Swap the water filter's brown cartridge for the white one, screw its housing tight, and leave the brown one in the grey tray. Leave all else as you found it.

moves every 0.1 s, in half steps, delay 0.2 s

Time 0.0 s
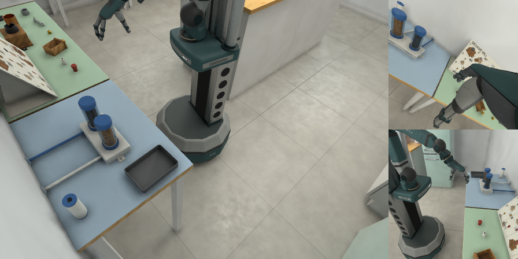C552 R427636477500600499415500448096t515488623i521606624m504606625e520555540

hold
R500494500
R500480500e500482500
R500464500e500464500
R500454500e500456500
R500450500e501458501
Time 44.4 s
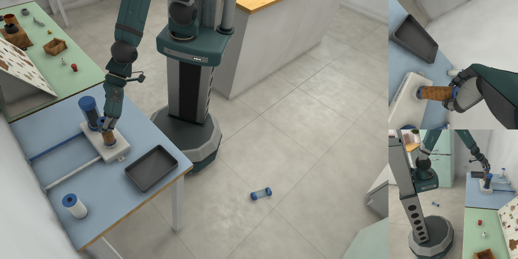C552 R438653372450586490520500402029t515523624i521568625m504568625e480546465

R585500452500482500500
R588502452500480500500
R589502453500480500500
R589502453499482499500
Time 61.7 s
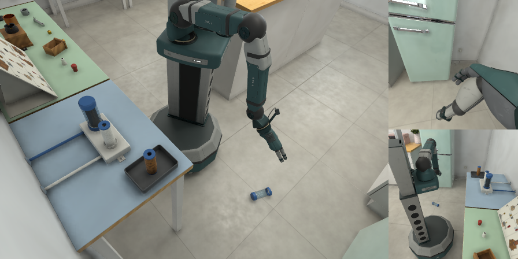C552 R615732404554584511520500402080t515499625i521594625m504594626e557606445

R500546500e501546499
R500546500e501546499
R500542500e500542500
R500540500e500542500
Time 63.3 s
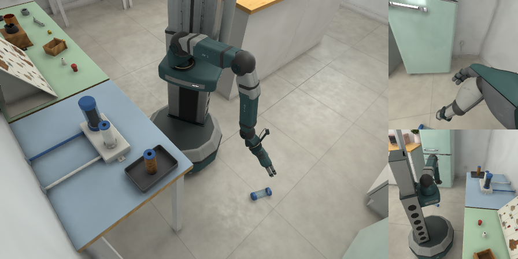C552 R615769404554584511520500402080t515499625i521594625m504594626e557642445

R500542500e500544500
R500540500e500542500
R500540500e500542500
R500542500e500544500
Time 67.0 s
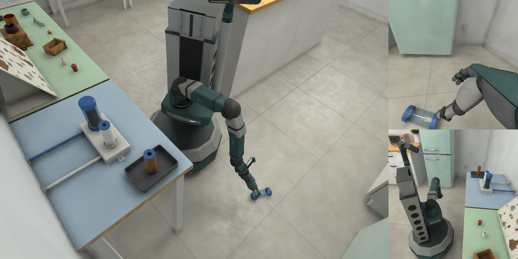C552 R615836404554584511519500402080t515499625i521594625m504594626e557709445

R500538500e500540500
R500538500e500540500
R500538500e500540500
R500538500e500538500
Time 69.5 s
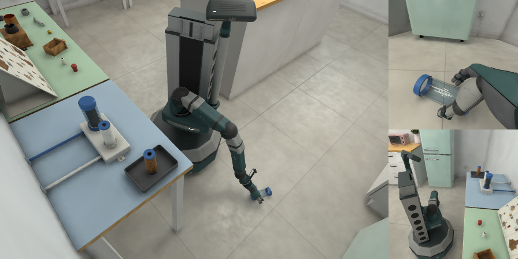C552 R634883413552584517531500405072t515503625i521590625m504590625e564761452

R499500499
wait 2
Rt500504500i500495500m500494500
Rt500510500i500488500m500488500
Rt500510500m500488500
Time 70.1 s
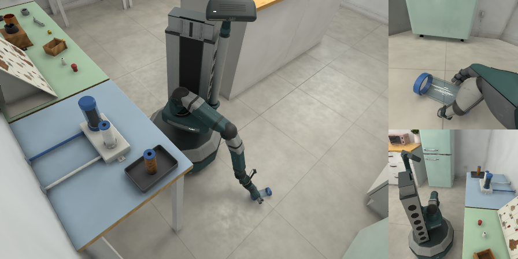C552 R634883413552584517531500405072t515503625i521590625m504590625e564762453

Rt500510500i500488500m500488500
Rt500509500i500489500m500489500
Rt500498500i500499500m500499500
Rt501510499i500495499m500499499
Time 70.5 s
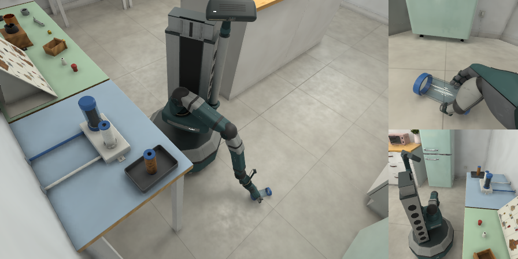C552 R634883413552584517531500405049t515513625i521577626m504577626e564762453

Rt502522496i500489497m500496498
Rt502530493i499483496m500492497
Rt502528494m500491497
Rt502529493i499479495m500487497
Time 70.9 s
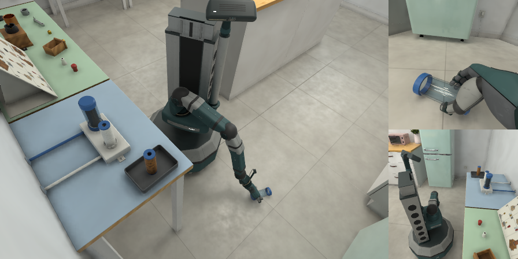C552 R634883413552584517531500405046t515514625i521576625m504576625e564762453

hold
hold
R500476500
R500452500
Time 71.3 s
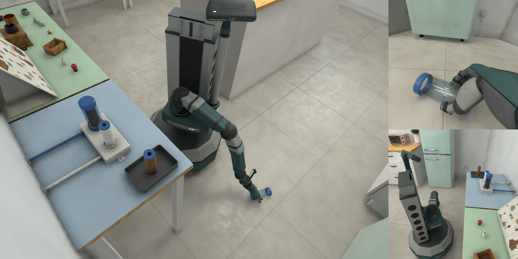C552 R634883413552584517531500405046t515515624i521575625m503575625e564762453

R501434499497498500500
R499428499496496501500
R496416499487488507500
R494410497477478511500
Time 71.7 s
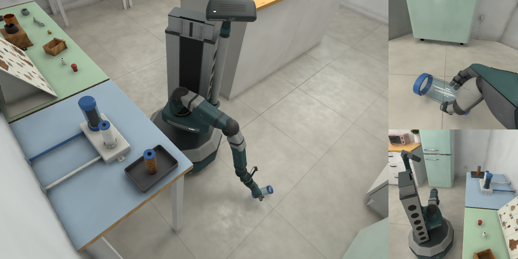C552 R633873413552584516532499405045t515514624i521575625m503575625e565753452

R490412496467470516500
R487418496462466521500
R486418497459464521500
R486420497458464523500
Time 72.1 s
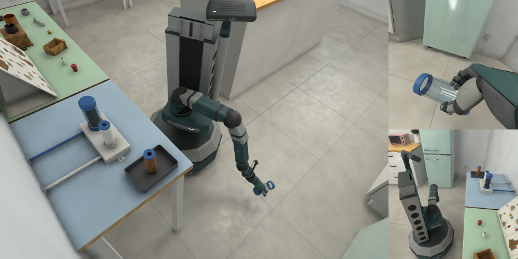C552 R631855411542591507548485414045t515514624i521575625m503575625e564734452

R486422497458464523500
R487422499458466523500
R486422497458466523500
R486424497458468523500
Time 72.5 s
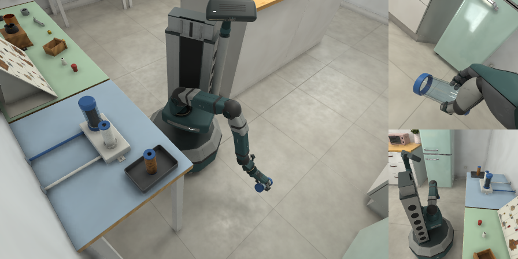C552 R627837410527595486572470438045t515514624i521575625m503575625e561718454

R483424497458468523500t501530493m501489497
R483426497456468524500
R483426497455470523500
R482428496455470523500
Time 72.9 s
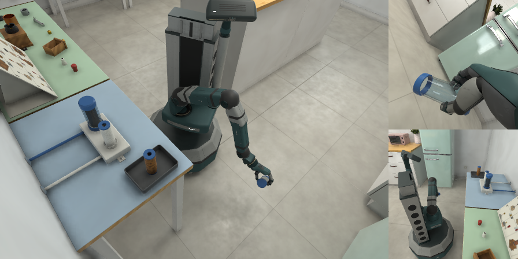C552 R623821408518590461589468468045t515514624i521575625m504575625e555704457

R480428494455472526500
R482428493455472526500
R482430493455474526500
R480434494458476523500
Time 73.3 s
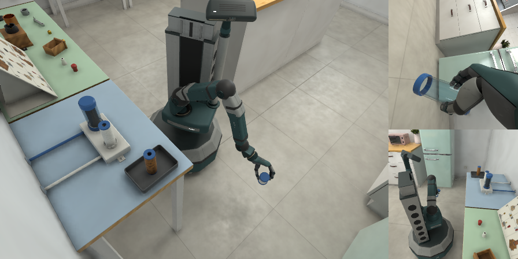C552 R619804406515575435598479498045t515514624i521575625m504575625e549692462

R484448496466482517500
R490466496476488513500
R493484496
R497494497
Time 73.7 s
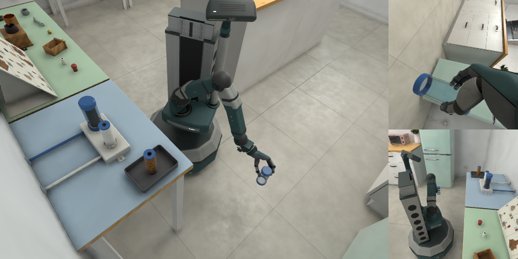C552 R616791405517556419598496518045t515514624i521575625m504575625e543684467

R499498499500500500500
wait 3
R500498500
R500494500
R500486500e499488501
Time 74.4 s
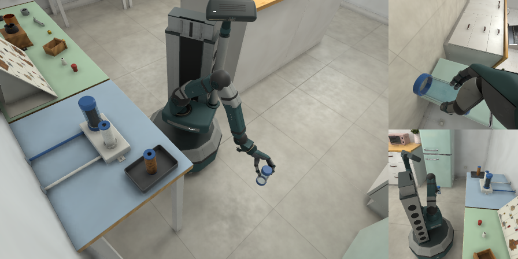C552 R615790404517554417598498519045t515514624i521575625m504575625e542683467

R500480500e500480500
R500474500e501474499
R500470500e501468499
R500462500e500462500
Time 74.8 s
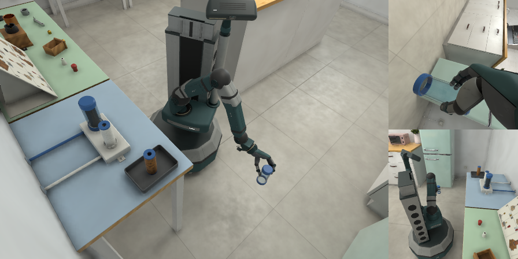C552 R615787404517554417598498519045t515514624i521575625m504575625e542681467

R500456500e499458501
R500450500e496454504
R500450500e496454504
R500454500e497456503
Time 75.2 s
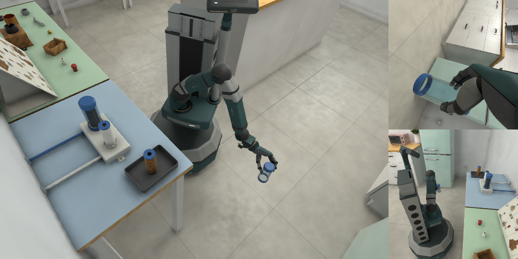C552 R615779404517554417598498519045t515514624i521575625m504575625e541673468

R500458500e500458500
R499458501e500458500
R500458500e500458500
R500458500e500458500
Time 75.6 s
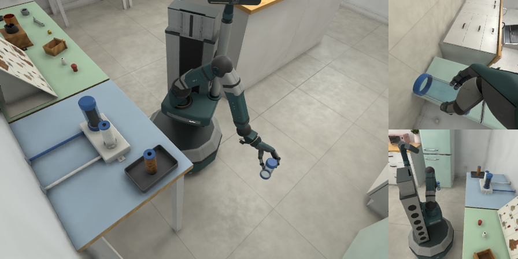C552 R615769404517554417598498519045t515514624i521575625m504575625e541663468

R500458500e500458500
R499458499e500458500
R499458499e500458500
R500458500e500458500
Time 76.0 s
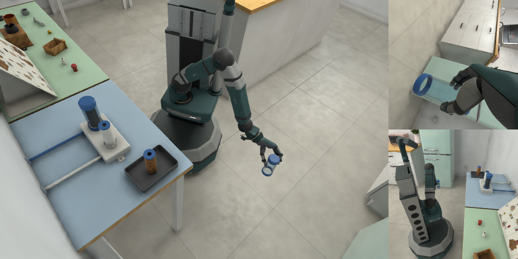C552 R615760404517554417598498519045t515514624i521575625m504575625e541654468

R499456501e499458501
R500458500e500458500
R500460500e501460499
R500460500e501460499
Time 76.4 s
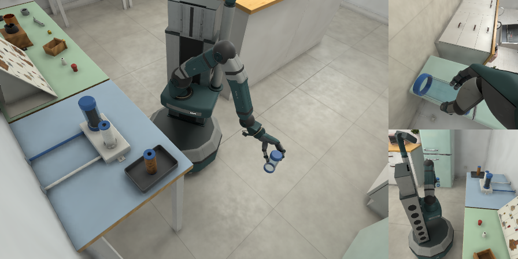C552 R615750404517554417598498519045t515514624i521575625m504575625e541645468

R499456501e499458501
R500456500e499458501
R500460500e500460500
R500460500e500460500
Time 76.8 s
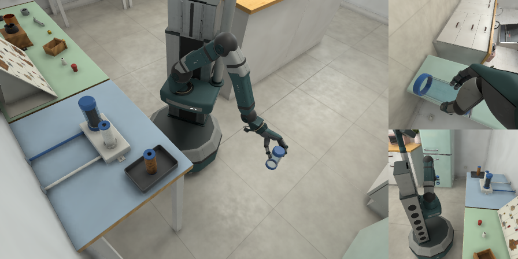C552 R615741404517554417598498519045t515514624i521575625m504575625e541636468

R500460500e500460500
R500460500e500460500
R500460500e500460500
R499460501e500460500
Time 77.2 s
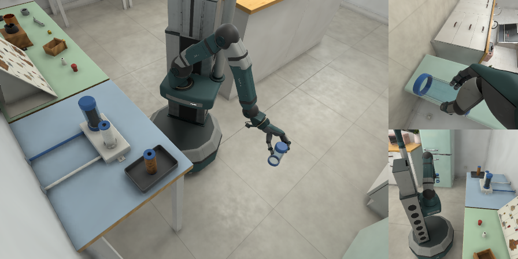C552 R615733404517554417598498519045t515514624i521575625m504575625e541627468

R499460501e501460499
R499458499e501458499
R499458499e500458500
R500456500e499458501
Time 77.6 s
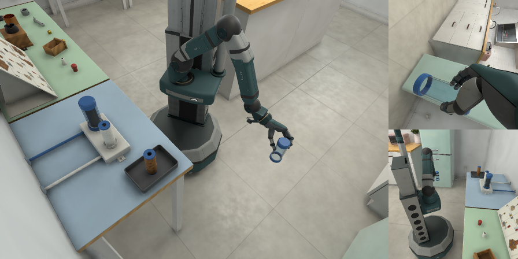C552 R615724404517554417598498519045t515514624i521575625m504575625e541618468

R500456500e499458501
R500458500e500458500
R500460500e501460499
R500458500e500458500
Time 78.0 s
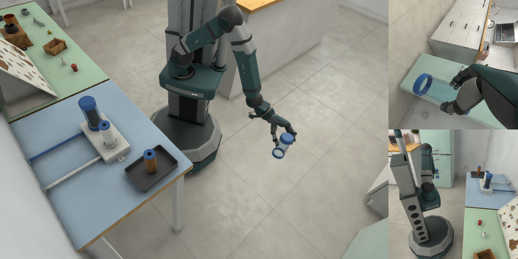C552 R615715404517554417598498519045t515514624i521575625m504575625e541609468

R500458500e500458500
R499458501e500458500
R499458501e500458500
R500458500e500458500
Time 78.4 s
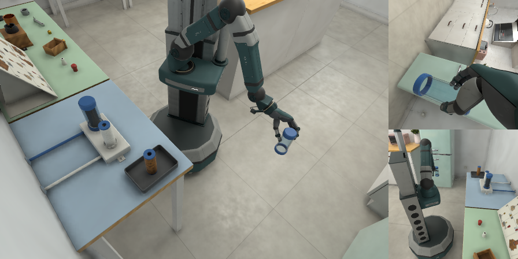C552 R615706404517554417598498519045t515514624i521575625m504575625e541600468

R500458500e500458500
R500460500e500460500
R500464500e501462499
R499470499e506466494
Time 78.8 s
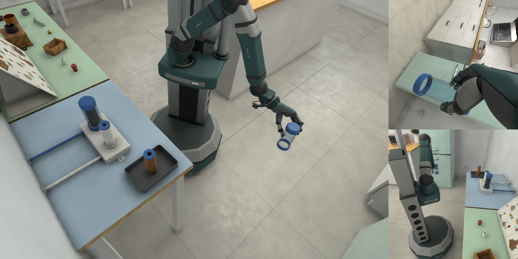C552 R615697404517554417598498519045t515514624i521575625m504575625e541591468

R499478499e504474496
R500484500e501484499
hold
hold
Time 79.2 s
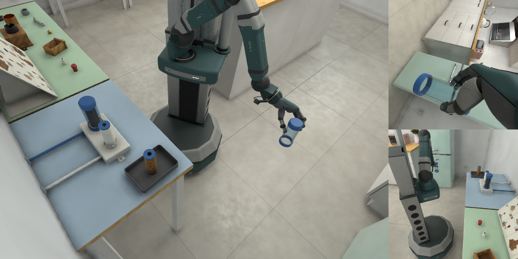C552 R615691404517554417598498519045t515514624i521575625m504575625e542584467

hold
R484480493500502500500
R467462482500506500500
R449442469500510500500
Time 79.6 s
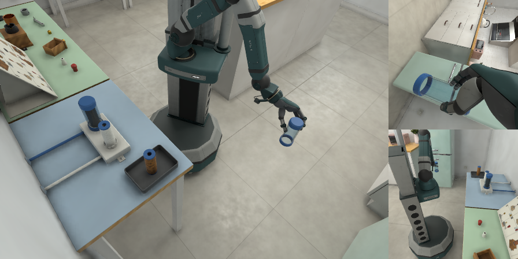C552 R615690404517554417598498519045t515514624i521575625m504575625e542583467

R438428458501514501500
R428420453501516501500
R425418451500518500500
R425418451500518500500
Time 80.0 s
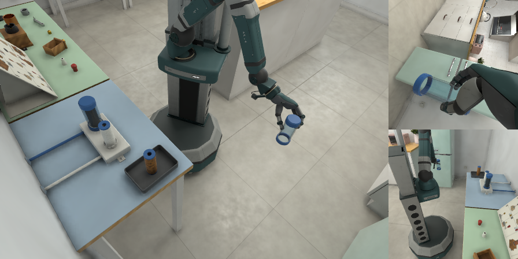C552 R606679398511554417599498512045t515514624i521575625m504575625e532576470

R425418451501518501500
R425418451501518501500
R424418449501518501500
R419420451500518500500
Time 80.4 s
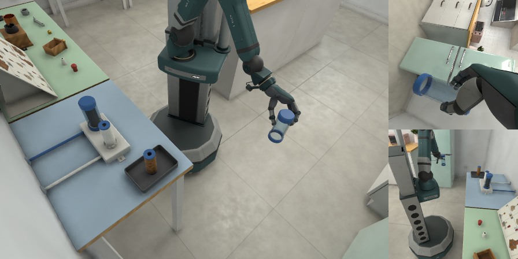C552 R590661388500555416600498499045t515514624i521575625m504575625e519568477

R415422452500520500500
R408430456500520500500
R402438459501520501500
R398446463500522500500
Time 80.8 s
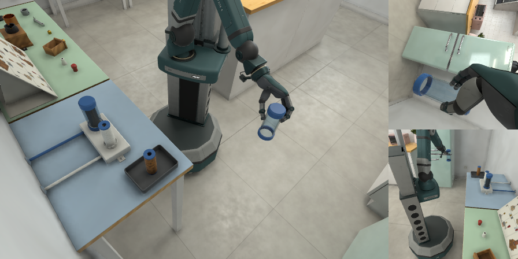C552 R573644378489555417599499486045t515514624i521575625m504575625e508564484

R392452466500522500500
R385462470500524500500
R383468473500524500500
R384470475499524501500
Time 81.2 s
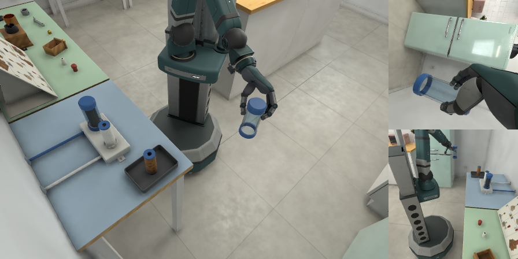C552 R552632370477556420596499471045t515514624i521575625m504575625e502562490

R383472476499524501500
R381472478500524500500
R378476480501526501500
R378480486500526500500
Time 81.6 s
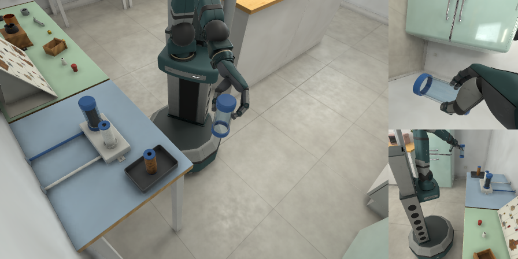C552 R528626365463555425589499455045t515514624i521575625m504575625e498562494

R377484493499526501500
R376490500499526501500
R377498507500526500500
R377504513501526501500t500530493m501488496
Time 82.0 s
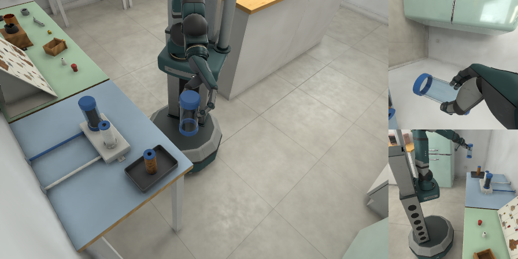C552 R503621362450556433580499440045t515514624i521575625m504575625e496561496

R377508519501526501500
R377510521499526501500
R376510523499526501500
R377510524500526500500
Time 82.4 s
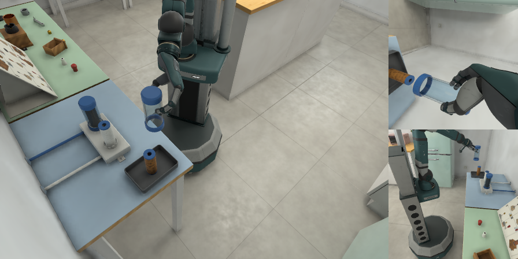C552 R477622365439556444567499426045t514514624i521575625m504575625e496561497

R378512523501526501500
R383514521501524501500
R395520520500522500500t503530493
R429530514499514501500
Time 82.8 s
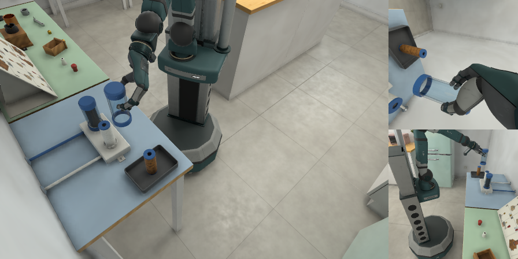C552 R452624369430556456553499415045t513514624i521575625m504575625e494561496

R465534507499506501500
R486524503
hold
R497502503500500500500
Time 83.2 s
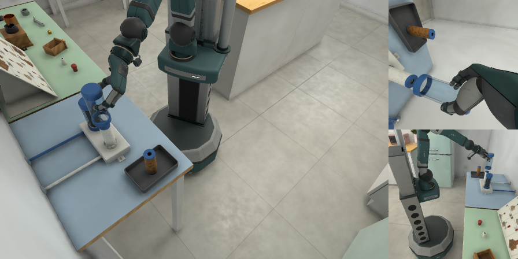C552 R437629372425555463543499410045t514514624i521575625m504575625e492562492

R499500501
hold
hold
R501512499501502496500
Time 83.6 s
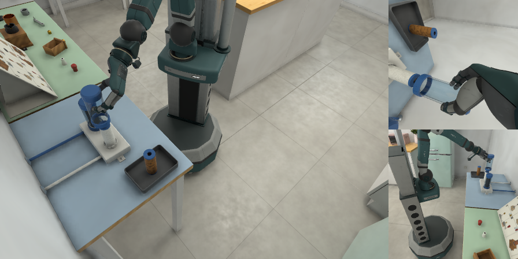C552 R436630372425555464543499410045t514514624i521575625m504575625e492562491

R501524499501502493500
R501532499501502496500
R501540501t504530493
R501554501
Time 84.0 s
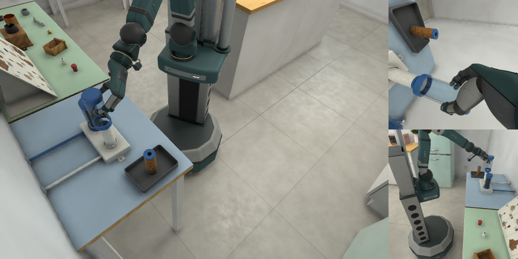C552 R436634372426558465542498409045t514514624i521575625m504575625e491562490

R500566500
R500574500
R500574500
R500560500
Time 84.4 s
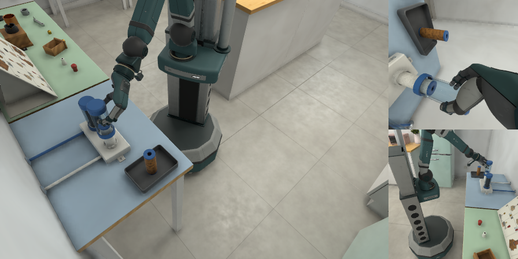C552 R436646372426558465542498409045t516514624i521575625m504575625e489563484

R500542500
R500526500
R500518500
R501514501
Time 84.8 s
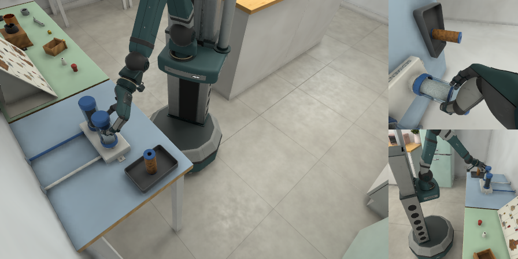C552 R436658372426558465542498409045t516514624i521575625m504575625e486566477

R501516501501500499500
hold
R499506499
hold
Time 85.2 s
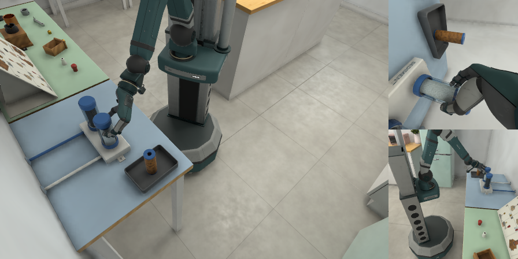C552 R437661373426558465542498409045t514514624i521575625m504575625e485566475

hold
Rt502485500i500515501m500511501
Rt505481500i499511501m500514502
Rt507481499i500515500m500515502
Rt502484498i501515499m500515501
Rt497494499i502515498m500515500
Rt495500500i502515497m500515499
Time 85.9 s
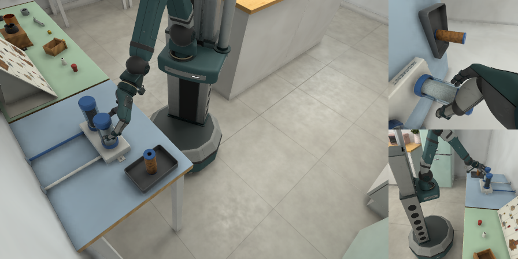C552 R436662372427558465541498409073t519498625i520586626m504588627e485567474

Rt497505501i501515496m500515498
Ri501514495m500515497
Ri501514494m500515496
Rt500502500i501514493m500515495
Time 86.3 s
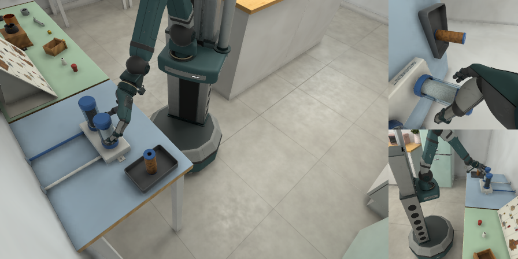C552 R436661372427558465542498409096t516494624i523606623m504606626e485567474

Ri501513492m500515494
Ri501511493m500512495
R500496500i501508494m500509496
R507480504504500499500m500507497
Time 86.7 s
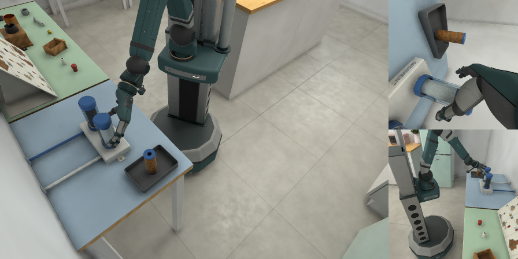C552 R436661372427558465542498409096t515498624i524624615m504626620e485566474

R516456507510498496500m500505497
R524428513520494494500i500503497m500503498
R527412513528492497500t499496499
R511420508544480507500t501494499m500501500
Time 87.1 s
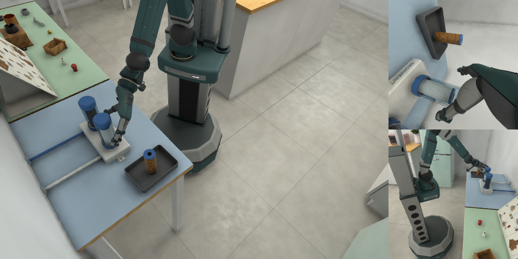C552 R438657373428560467542501409096t516497624i524629611m504636616e487565479

R490438501555468518500t502494499i501504496
R473456493559460523500t502496499
R467468490561454521500t500498500
R467474487559448517500i500504497
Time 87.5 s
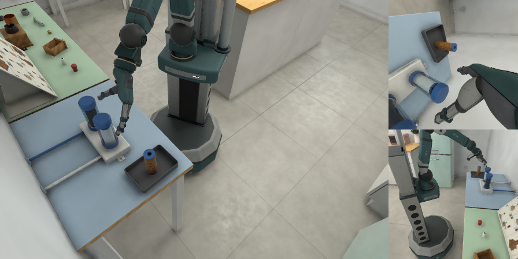C552 R440641375428565475554530421096t516492623i524629611m504638615e490563486

R466476486557446511500
R465478487555444507500t498502500
R466484486552440501500i500499500
R469498486548438497500i500499501
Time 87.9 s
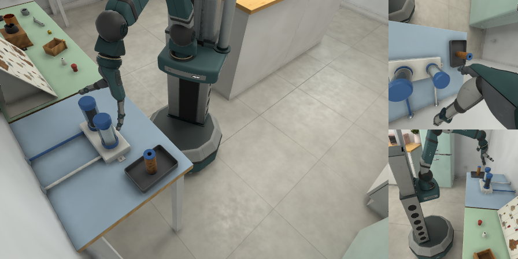C552 R434634373428565476569564466096t516490623i525632609m504638615e485567473

R475518486544442493500t502500500i500499501
R484546490531454491500
R492566494518470493500t503499500
R499566499510484496500
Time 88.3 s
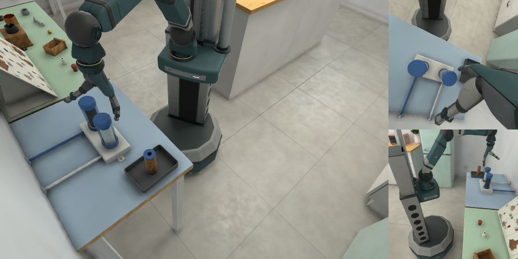C552 R429633370441575471572566522096t515492623i525632609m504638615e476577456

R499558499
R500550500500498500500
R500538500t499500500
R500520500
